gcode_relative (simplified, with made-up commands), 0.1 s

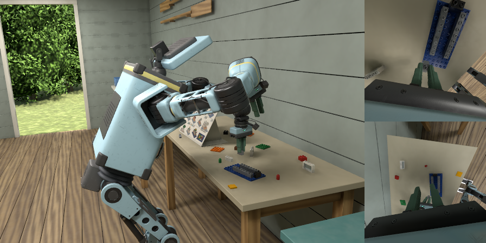R 474 -299 323, 31 0 -95, -88 -38 -29, 24. L 494 -102 93, 0 0 -100, -97 -25 0, 14. Base. Camera -246 -1474 615, 29 93 -23, 95 -31 -4

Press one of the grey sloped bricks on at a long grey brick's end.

T2 G91 G1 X0.0 Y0.0 Z0.0 A0.0 B0.0 C0.0 S0.4
M100 (base) -1.8 -3.4 0.0
